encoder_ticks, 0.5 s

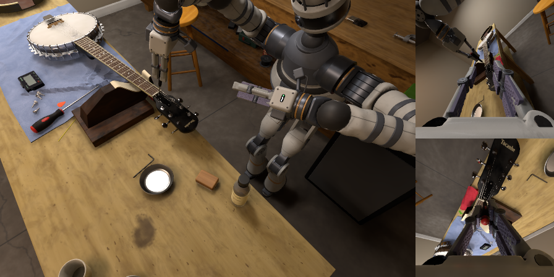R joints 153 9 54 43 -56 -104 80, 518 -190 195, 14 -19 -97, 84 55 2, 13. L joints 145 61 73 120 -20 -21 83, 399 31 216, 28 -95 -17, -66 -6 -75, 35. Torso joints 399. Camera 780 349 670, -37 -45 -81, -77 63 0
3794,2151,2664,2542,1413,870,2963,13,3703,2739,2880,3418,1819,1805,2991,35,399

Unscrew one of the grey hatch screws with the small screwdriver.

3781,2165,2713,2550,1366,856,2262,0,3705,2738,2880,3417,1819,1804,2993,35,398
